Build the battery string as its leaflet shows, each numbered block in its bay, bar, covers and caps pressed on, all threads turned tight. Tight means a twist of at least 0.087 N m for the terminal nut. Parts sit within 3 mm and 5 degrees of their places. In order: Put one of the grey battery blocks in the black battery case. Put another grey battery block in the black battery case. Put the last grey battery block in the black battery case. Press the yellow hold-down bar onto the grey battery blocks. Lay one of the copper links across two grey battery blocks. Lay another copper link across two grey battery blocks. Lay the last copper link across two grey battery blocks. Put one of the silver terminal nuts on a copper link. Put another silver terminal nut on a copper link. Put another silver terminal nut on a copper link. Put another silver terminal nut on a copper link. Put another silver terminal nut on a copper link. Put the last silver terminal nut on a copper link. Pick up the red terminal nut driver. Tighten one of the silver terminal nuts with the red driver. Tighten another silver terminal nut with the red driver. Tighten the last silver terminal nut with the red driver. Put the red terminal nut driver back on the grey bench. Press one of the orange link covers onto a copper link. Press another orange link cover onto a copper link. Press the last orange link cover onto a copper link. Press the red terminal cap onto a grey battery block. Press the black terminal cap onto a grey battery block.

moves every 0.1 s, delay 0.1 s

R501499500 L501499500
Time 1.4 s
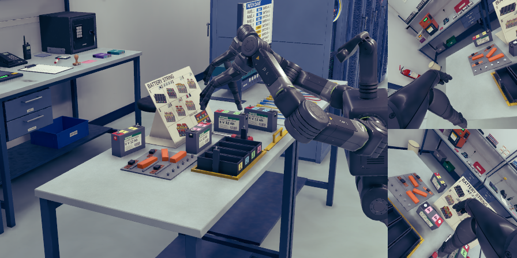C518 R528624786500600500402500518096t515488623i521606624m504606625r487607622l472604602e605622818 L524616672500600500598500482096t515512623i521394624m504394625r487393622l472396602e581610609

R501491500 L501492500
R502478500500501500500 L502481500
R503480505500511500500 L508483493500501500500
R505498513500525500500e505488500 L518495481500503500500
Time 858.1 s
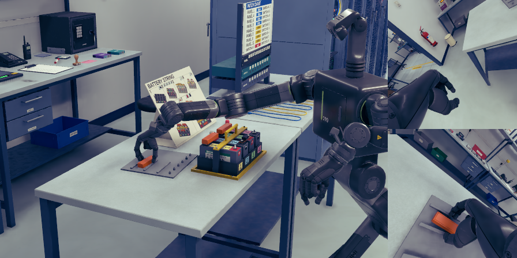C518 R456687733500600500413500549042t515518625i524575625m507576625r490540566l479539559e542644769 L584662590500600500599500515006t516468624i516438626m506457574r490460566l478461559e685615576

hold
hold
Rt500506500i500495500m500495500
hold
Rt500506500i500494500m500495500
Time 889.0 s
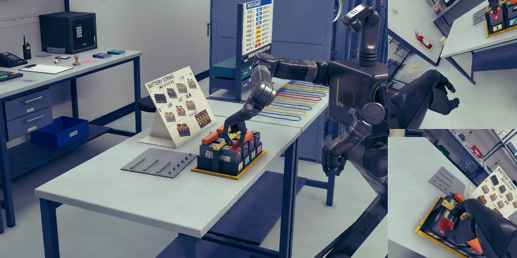C518 R539664714505600504411502546027t516526624i524568625m506567626r490543557l478541552e571605779 L611662641500600500599500516006t516468624i516438626m506457574r490460566l478461559e712616627

Rr500498506
Rr500500503l500500502
R501499501r500500502l500500502
Rr500500502
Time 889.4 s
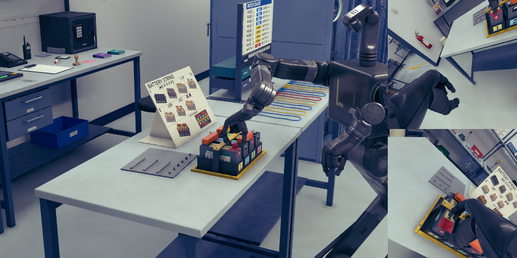C518 R539664714505600504411502545038t515520624i524573625m506573625r490541564l478540558e571605779 L611662641500600500599500516006t516468624i516438626m506457574r490460566l478461559e712616628

R501497501
R500486501
R500473504e503483502
R501463517
R503463532500499500500
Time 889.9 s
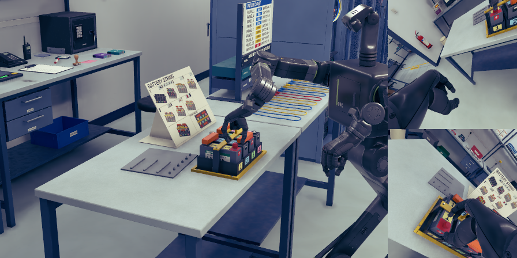C518 R539658714505600504411502545038t515520624i524573625m506573625r490541565l478540559e572602779 L611662641500600500599500516006t516468624i516438626m506457574r490460566l478461559e712616628

R504472549
R505485561500498500500e495476559
R505495567500498500500e498480565
R506499567500498500500e501489566
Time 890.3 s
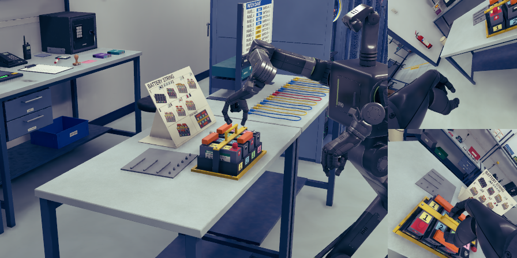C518 R541647732504600504410502544038t515520624i524573625m506573625r490541565l478540559e569593798 L611662641500600500599500516006t516468624i516438626m506457574r490460566l478461559e712616627

R506502568500498500500e504498567
R506504567500498500500
R506508567
R505509567500499500500
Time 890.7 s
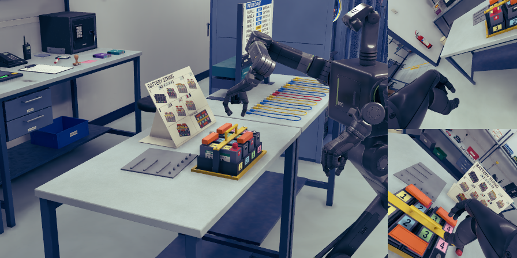C518 R543648760503600503409501541038t515520624i524573625m506573625r490541565l478540559e571591827 L611662641500600500599500516006t516468624i516438626m506457574r490460566l478461559e712615628

R505510567500498500500e525515565
R505510565500498500500e531516562
R505510565500498500500e537522560
R505510566500498500500e545526561
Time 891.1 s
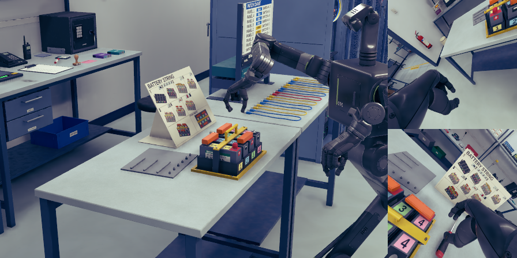C518 R546652788502600502408501539038t515520624i524573625m506573625r490541565l478540559e581597855 L611662641500600500599500516006t516468624i516438626m506457574r490460566l478461559e712615628

R506510566500498500500e550532554
R505510566
R505510565500499500500
R505510566500498501500
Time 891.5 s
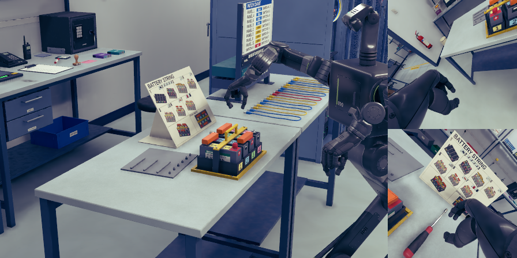C518 R548656815502600502407501536038t515520624i524573625m506573625r490541565l478540559e602610878 L612662641500600500599500516006t516468624i516438626m506457574r490460566l478461559e712615628

R505510565500498501500
R504510565500498500500
R501510565500498500500e553529509
R497511565500498501500e545525504
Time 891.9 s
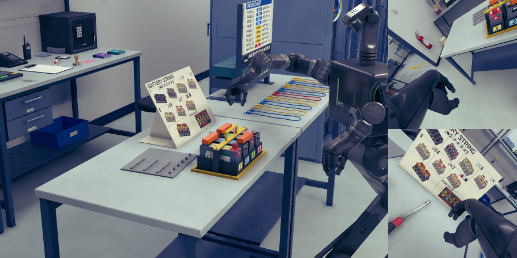C518 R551661843502600501406501533038t515520624i524573625m506573625r490541565l478540559e629625889 L612662641500600500599500516006t516468624i516438626m506457574r490460566l478461559e712615628

R489512562500498501500e530516501
R479512560i500501500e512506500
R469512555501498500500e495497500
R461512550501498501500e483491500
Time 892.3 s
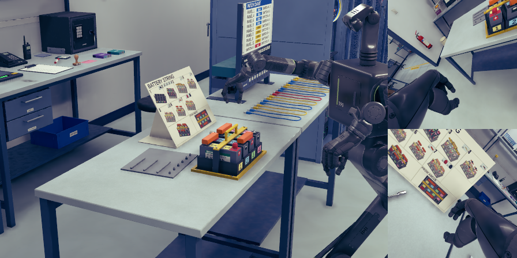C518 R547666870501600500405501531038t515520624i524573625m506573625r490541565l478540559e642632890 L612662641500600500599500516006t516468624i516438626m506457574r490460566l478461559e712615628

R456512547500498501500e472489498
R453513545500498501500
R452511543500498501500
R456512540
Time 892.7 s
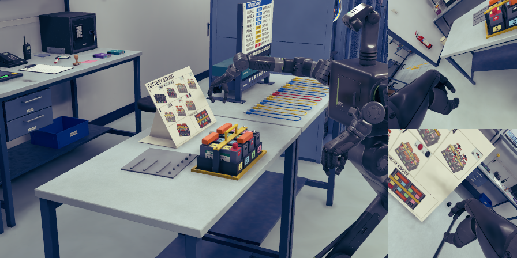C518 R530671891501600500404501527039t515520624i524574625m506573625r490541565l478540559e631627890 L612662641500600500599500516006t516468624i516438626m506457574r490460566l478461559e712615628

R464507531501499501500
R474504521501499501500
R486501510
hold
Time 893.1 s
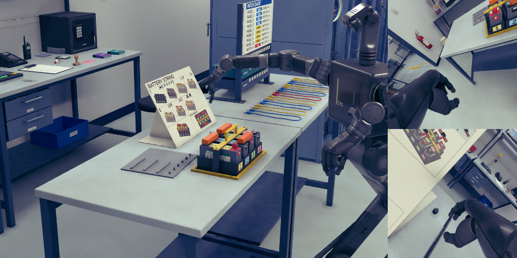C518 R515675906501600500403501526039t515520624i524574625m506573625r490541565l478540559e615619885 L611662642500600500599500516006t516468624i516438626m506457574r490460566l478461559e712615628

hold
hold
hold
hold
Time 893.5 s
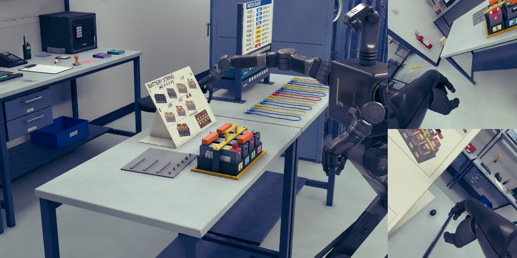C518 R514675906500600500403500526039t515520624i524574625m506573625r490541565l478540559e613619884 L612662641500600500599500516006t516468624i516438626m506457574r490460566l478461559e712615628

R498499497
R498499496
R498499496
hold
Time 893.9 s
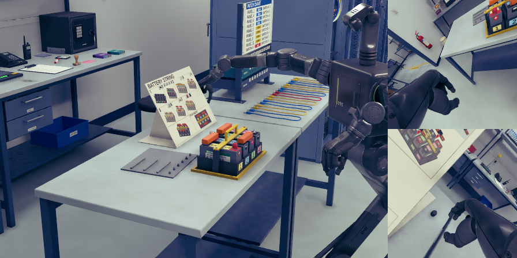C518 R514676906500600500403500526039t515520624i524574625m506573625r490541565l478540559e613618884 L612662641500600500599500516006t516468624i516438626m506457574r490460566l478461559e712615628

hold
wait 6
R494503494
R488506488
R484509485
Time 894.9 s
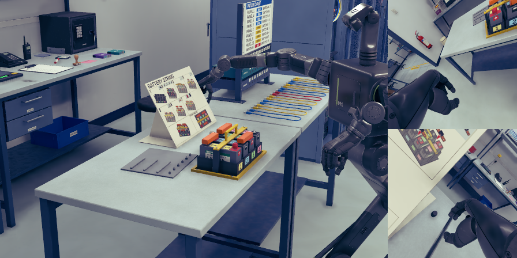C518 R513676905500600500403500526039t515520624i524574625m506573625r490541565l478540559e612618884 L612662642500600500599500516006t516468624i516438626m506457574r490460566l478461559e712615628

R484510484500500501500
R485511485
R487511487
R491511491
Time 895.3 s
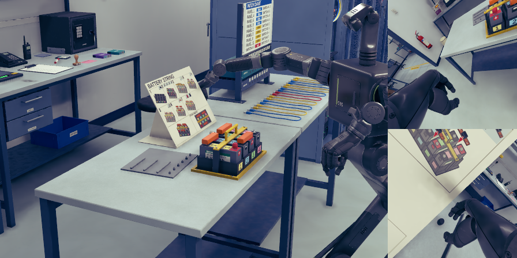C518 R506681899499600500403500526039t515520624i524574625m506573625r490541565l478540559e606617881 L611662641500600500599500516006t516468624i516438626m506457574r490460566l478461559e712615628

R495510495
R498511498
R499511499
R500511499
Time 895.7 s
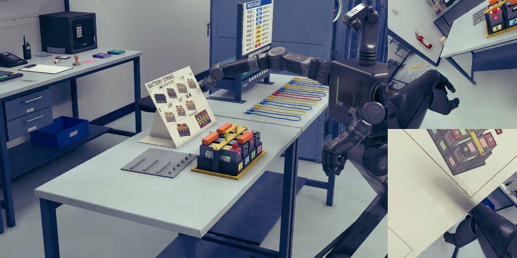C518 R504686896499600500403499526039t515520624i524574625m506573625r490541565l478540559e602617878 L611662641500600500599500516006t516468624i516438626m506457574r490460566l478461559e712615628

R500509499
R500505499
hold
hold
